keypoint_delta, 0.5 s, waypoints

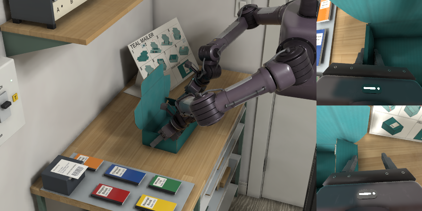R 105 1092 1863, -51 75 41, 42 -20 89, 74. L -23 1173 1601, -65 76 8, 42 27 87, 26. Base. Camera 1199, 0 53 85, 100 1 0

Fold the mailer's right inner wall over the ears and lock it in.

R471519443499502496503499504 L501514498493495498497497506
